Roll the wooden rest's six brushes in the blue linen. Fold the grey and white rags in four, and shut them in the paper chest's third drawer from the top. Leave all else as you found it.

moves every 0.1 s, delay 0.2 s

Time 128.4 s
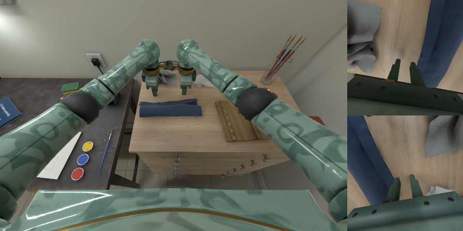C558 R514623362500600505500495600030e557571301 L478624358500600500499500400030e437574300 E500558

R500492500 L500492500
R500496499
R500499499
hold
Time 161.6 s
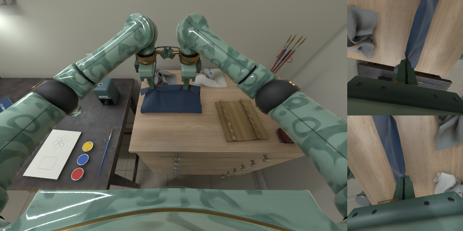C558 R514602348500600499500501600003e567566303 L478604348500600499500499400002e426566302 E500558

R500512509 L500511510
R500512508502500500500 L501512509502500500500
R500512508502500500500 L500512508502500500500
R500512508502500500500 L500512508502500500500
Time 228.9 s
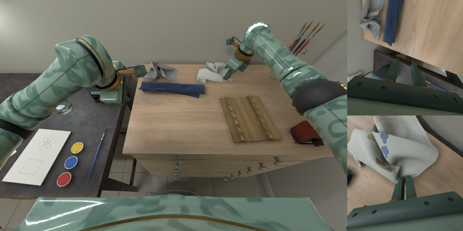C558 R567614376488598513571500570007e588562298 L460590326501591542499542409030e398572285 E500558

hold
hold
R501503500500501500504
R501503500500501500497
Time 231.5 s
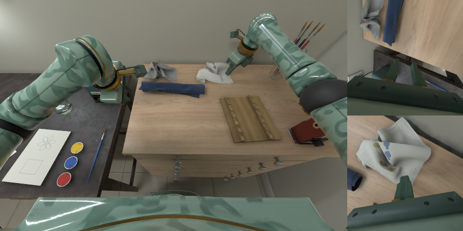C558 R567607376487598516579501561010e591560297 L460590326501591542499542409030e398572285 E500558

R500501495496519499500
R500501495496519498508
R500501494496519498500
R500501494497519498508
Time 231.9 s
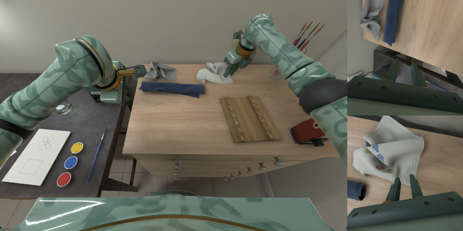C558 R567608374493599513593502536024e591560297 L460590326501591542499542409030e398572285 E500558

R500501495497519499500
R500502495496517499500
R500504496497511499500
R500507498
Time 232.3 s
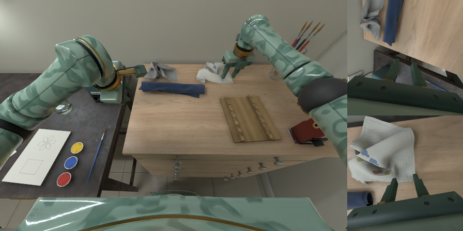C558 R567609372498600509600501509040e590560298 L460590326501591542499542409030e398572285 E500558

R500509499
R500509500
R500509500
R500508500
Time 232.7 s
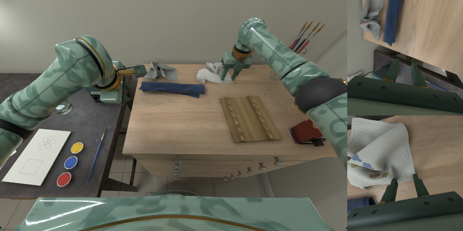C558 R567612371500600507600500499040e588561298 L460590326501591542499542409030e398572285 E500558

hold
hold
hold
R500503499
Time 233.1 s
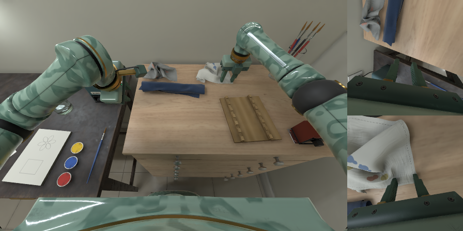C558 R567615371500600507600500499040e588562298 L460590326501591542499542409030e398572285 E500558

R500504499
hold
hold
R500504499500500500494
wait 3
R501504499500500501495
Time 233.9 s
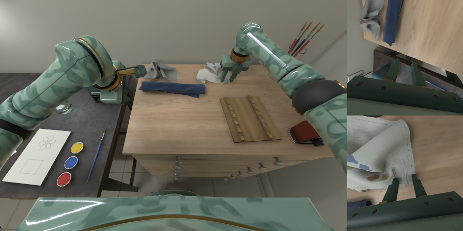C558 R567615371500600507600500499034e588562298 L460590326501591542499542409030e398572285 E500558

hold
hold
hold
R501504499500500500495
hold
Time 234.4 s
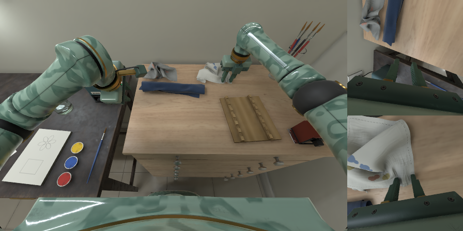C558 R567614371499600507600501499029e588562298 L460590326501591542499542409030e398572285 E500558

R500504499
hold
R500504499499500500495
hold
R500504499500500500500
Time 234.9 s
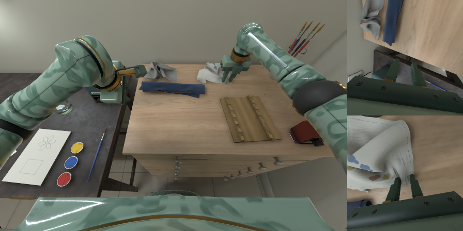C558 R567614371500600507600500499025e588562298 L460590326501591542499542409030e398572285 E500558

hold
R500504499500500500494
hold
hold
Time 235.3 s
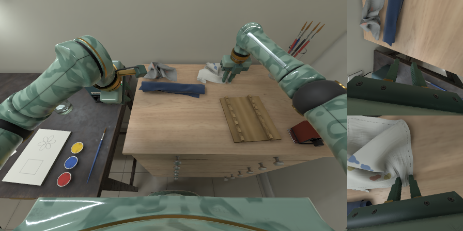C558 R567614371500600507600500499020e588562298 L460590326501591542499542409030e398572285 E500558

hold
R500504499500500500496
hold
hold
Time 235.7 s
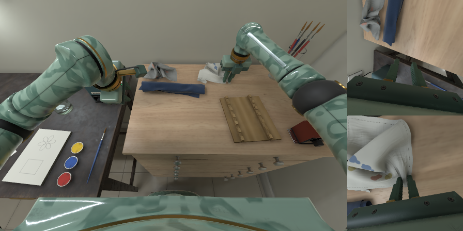C558 R567614371500600507600500499012e588562298 L460590326501591542499542409030e398572285 E500558

hold
R501504499500500500497
R501504499500500500497
R500504499500500500497
hold
R500504499499500500497
hold
R501503500
hold
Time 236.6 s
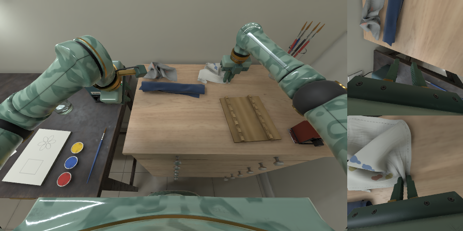C558 R567615371500600507600500499010e588562298 L460590326501591542499542409030e398572285 E500558

hold
hold
R500501499501500500500
R500498500
R499496500501500500500
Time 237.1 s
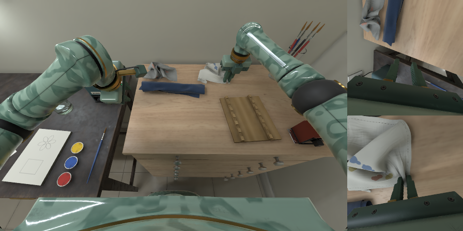C558 R567614371500600506600500499010e588562298 L460590326501591542499542409030e398572285 E500558

R499494500
R499493500501500500500
R499494500
R499496500
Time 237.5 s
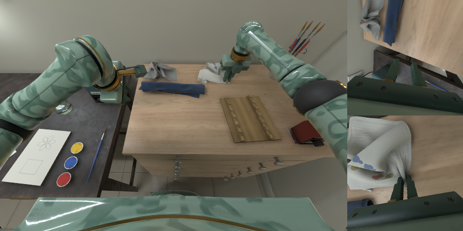C558 R566613371500600508600500499010e588561298 L460590326501591542499542409030e398572285 E500558

hold
hold
hold
R499488501505497500500
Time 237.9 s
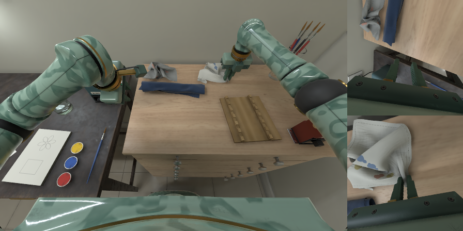C558 R566612371500600508600500499010e589561298 L460590326501591542499542409030e398572285 E500558

R498476502509495500500
R498470502511494501500
R497470502511494501500
R496467501511494501500e518491494
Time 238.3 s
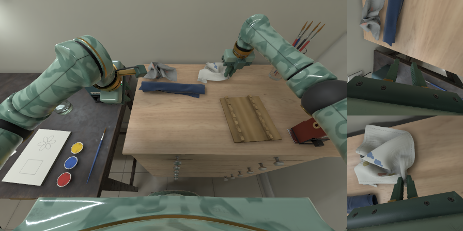C558 R565605372499599517600500504010e592561297 L460590326501591542499542409030e398572285 E500558

R495462500510494502500
R495458500510494502500
R495458500510494502500
R494458500511494502500
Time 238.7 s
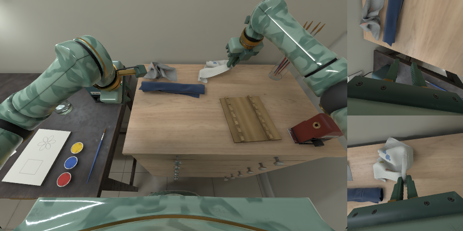C558 R563589373494594533599501514010e601556293 L460590326501591542499542409030e398572285 E500558

R494458500511494502500
R494458499510494502500
R493458499510494502500
R492460496509494502500
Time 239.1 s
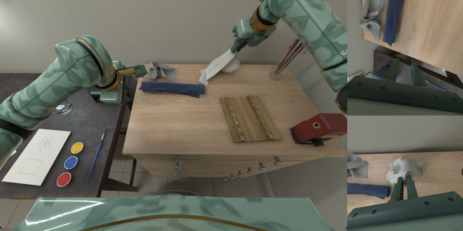C558 R561573373489588545598501521010e604553292 L460590326501591542499542409030e398572285 E500558

R492460493508495503500
R492461491507494503500
R491461491507494503500
R491461491508494503500
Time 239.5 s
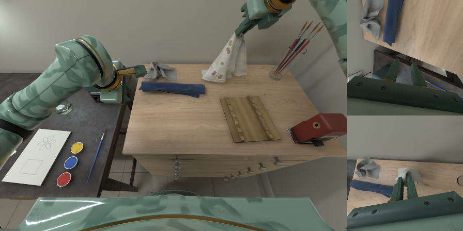C558 R558556371482582555596501529010e607548291 L460590326501591542499542409030e398572285 E500558

R491461491508494503500
R491461491507494503500
R489463490507494503500
R481472485506495502500
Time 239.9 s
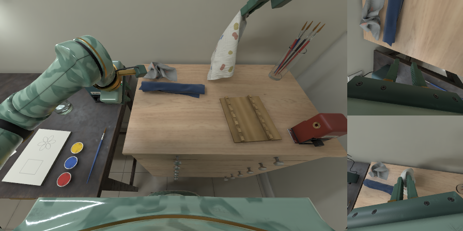C558 R554540367474574562593501538010e609543291 L460590326501591542499542409030e398572285 E500558

R472484479505495502500e496498503
R467489476504495502500e495501504
R466490476504495503500
R467490476504495503500
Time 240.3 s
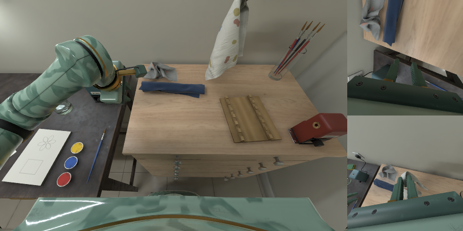C558 R545530360467568565589500545010e608540291 L460590326501591542499542409030e398572285 E500558

R467490476504495503500
R466490476504495502500
R466490476504495502500
R466490476504495502500
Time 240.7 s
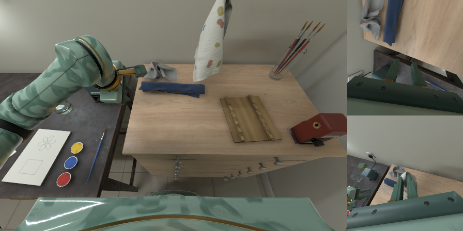C558 R531526350460563567586501551010e606539293 L460590326501591542499542409030e398572285 E500558

R470490477504495503500
R481494485
R493498494
R499499499
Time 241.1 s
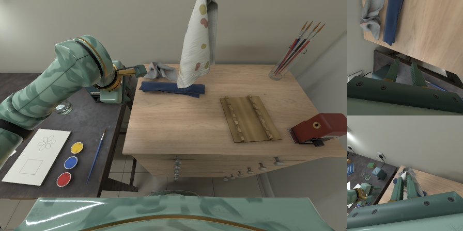C558 R518522341454557568583500556010e601535296 L460590326501591542499542409030e398572285 E500558

hold
hold
hold
hold
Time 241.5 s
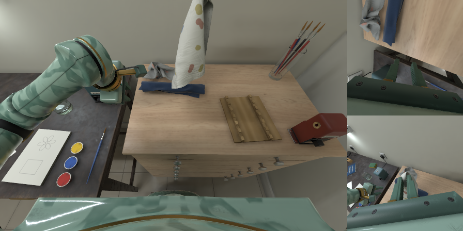C558 R517522340453557567582501557010e600535297 L460590326501591542499542409030e398572285 E500558

hold
hold
hold
hold
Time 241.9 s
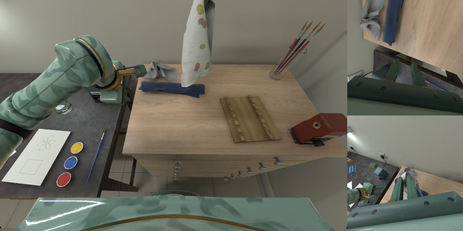C558 R517522340453557567582501557010e600535297 L460590326501591542499542409030e398572285 E500558

hold
hold
hold
hold
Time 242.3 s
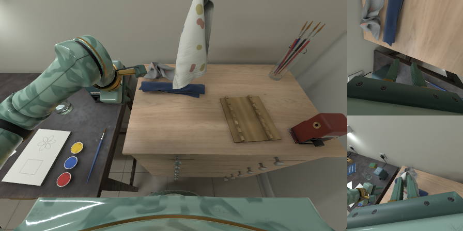C558 R517522340453557567582501557010e600535297 L460590326501591542499542409030e398572285 E500558

hold
hold
hold
hold
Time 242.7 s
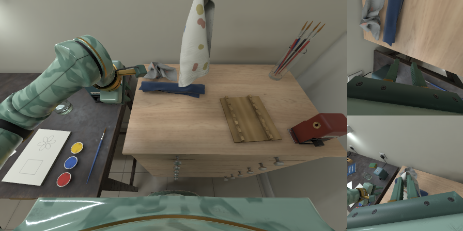C558 R518522340453557567582501557010e600535297 L460590326501591542499542409030e398572285 E500558

hold
hold
hold
hold
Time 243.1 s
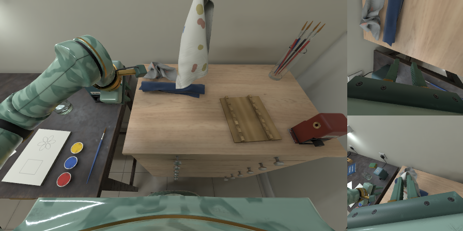C558 R517522340453557567582501557010e600535297 L460590326501591542499542409030e398572285 E500558

hold
hold
hold
hold
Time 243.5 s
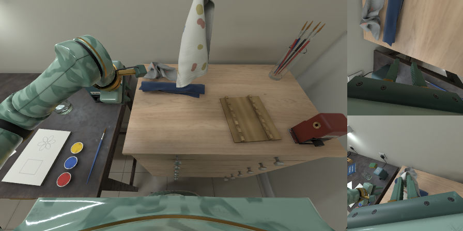C558 R517522340453557567582501557010e600535297 L460590326501591542499542409030e398572285 E500558

hold
E500499
E500484
E500457
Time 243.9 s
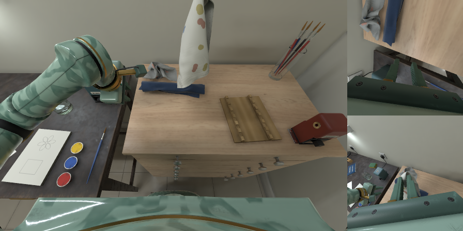C558 R517522340453557567582501557010e600535297 L460590326501591542499542409030e398572285 E500558

E500430
E500418
E500429
E500455
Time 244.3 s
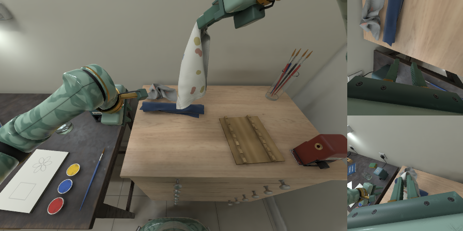C548 R517525338453557567582501557010e600538294 L460593324501591542499542409030e398576282 E500548

hold
hold
hold
hold
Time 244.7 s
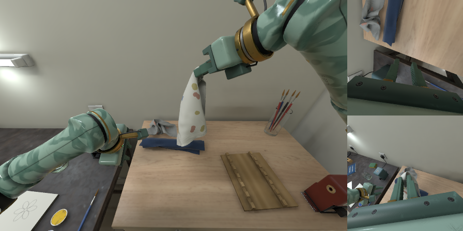C536 R517530336453557567582501557010e600543293 L460597322501591542499542409030e398580280 E500536

hold
hold
hold
hold
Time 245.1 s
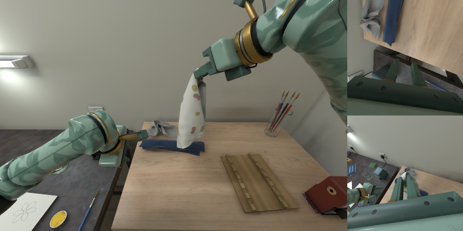C536 R517530336453557567582501557010e600543293 L460597322501591542499542409030e398580280 E500536

hold
hold
hold
hold
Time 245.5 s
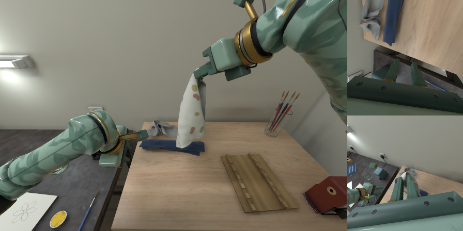C536 R517530336453557567582501557010e600543293 L460597322501591542499542409030e398580280 E500536

hold
hold
hold
hold
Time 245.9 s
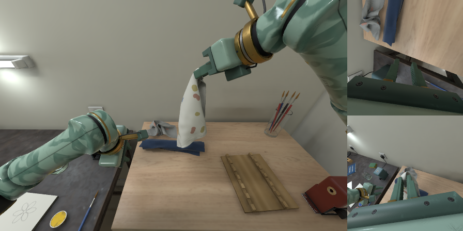C536 R517530336453557567582501557010e600543293 L460597322501591542499542409030e398580280 E500536

hold
hold
hold
hold
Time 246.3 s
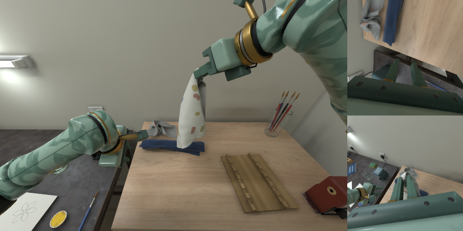C536 R517530336453557567582501557010e600543293 L460597322501591542499542409030e398580280 E500536

hold
hold
hold
hold
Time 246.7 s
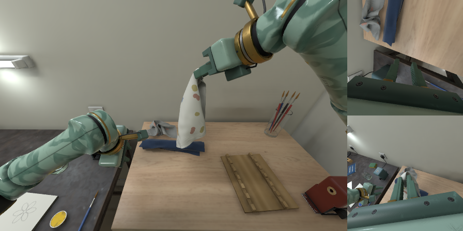C536 R517530336453557567582501557010e600543293 L460597322501591542499542409030e398580280 E500536

hold
hold
R500499500496505504500
R500499501491510508500
R500499501489512510500e496494502
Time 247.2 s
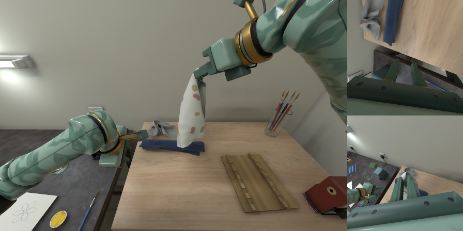C536 R517530336453557567583501556010e600543293 L460597322501591542499542409030e398580280 E500536

R501499501489512510500
R501499501490513510500
R501499500490513510500
R500499500489512510500
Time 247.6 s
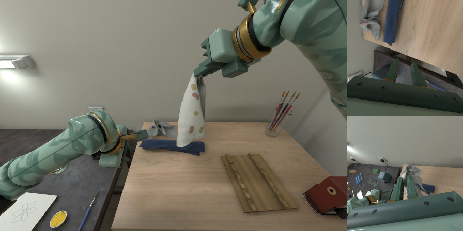C536 R518529337456561566589521539010e599540293 L460597322501591542499542409030e398580280 E500536

R500498501489512510500
R500499501489512510500
R500499500490512510500
R500499500490512510500
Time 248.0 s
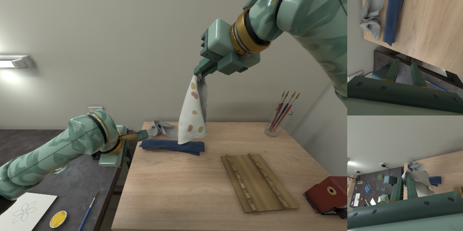C536 R518529337459565564590539518010e599536293 L460597322501591542499542409030e398580280 E500536

R500499500490512510500
R500499500489512510500
R500498500489513510500
R500498500489512510500
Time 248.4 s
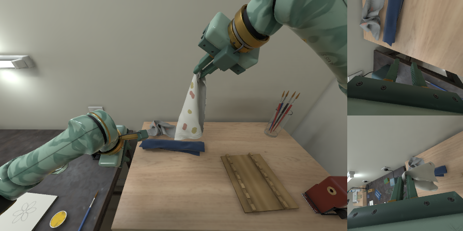C536 R518529338460569561584553495010e598533292 L460597322501591542499542409030e398580280 E500536

R500498501490512510500
R500499501490512510500
R500499500490513510500
R500499500489512511500
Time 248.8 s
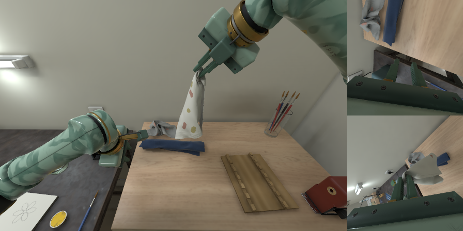C536 R518529338460572557573563472010e598529292 L460597322501591542499542409030e398580280 E500536

R500499500490511510500e499498500
R500499500494507506497
hold
hold
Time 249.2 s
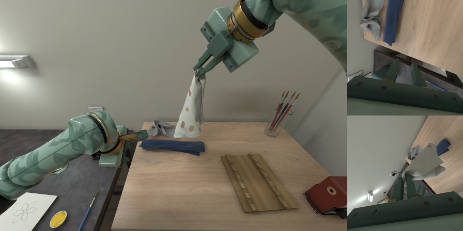C536 R517529339459574553557566451009e598527291 L460597322501591542499542409030e398580280 E500536

hold
R500499499500500500500
hold
hold
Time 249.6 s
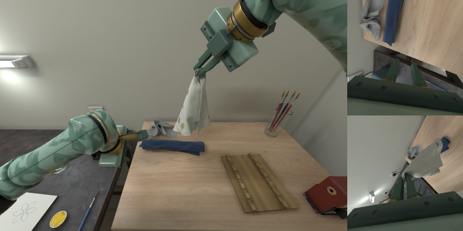C536 R517529339459574553556566450009e598527292 L460597322501591542499542409030e398580280 E500536

hold
hold
hold
hold
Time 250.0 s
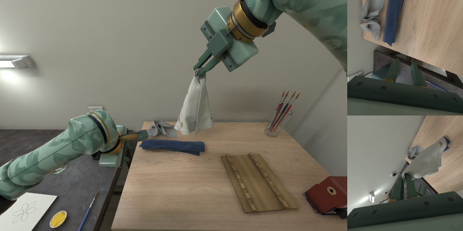C536 R517528339459574553556566450009e598527292 L460597322501591542499542409030e398580280 E500536

hold
hold
hold
hold
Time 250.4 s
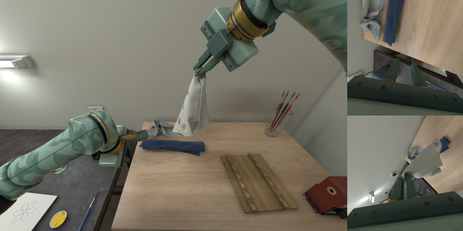C536 R517528339459574553556566450009e598527292 L460597322501591542499542409030e398580280 E500536

hold
hold
hold
hold
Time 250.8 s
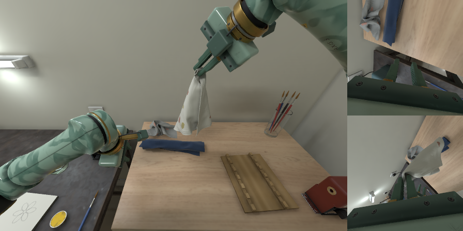C536 R517528339459574553556566450009e598527292 L460597322501591542499542409030e398580280 E500536

hold
hold
hold
hold
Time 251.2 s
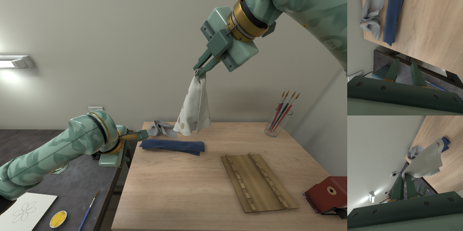C536 R517528339459574553556566450009e598527292 L460597322501591542499542409030e398580280 E500536

hold
L509497497499495495500e501493505
L519495496497490489500e503489509
L524494495497488486500e506492509
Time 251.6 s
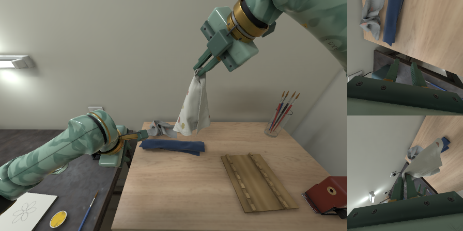C536 R517528339459574553556566450009e598527292 L460597322501591542500542409030e398580280 E500536

L524494495497488485497
L524494495497488485500
L524493496497488485500
L525493495497488486500
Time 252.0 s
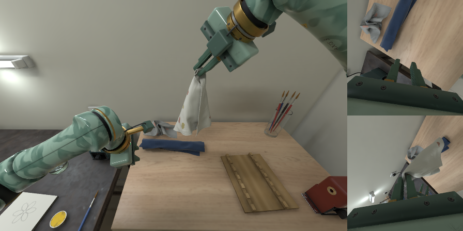C536 R517528339459574553556566450009e598527292 L470595320512591539524536410027e400577284 E500536

L524494495497488486500
L524494496497489485500e513509502
L524493496497489485500e513511501
L524493496497488485500e514510502
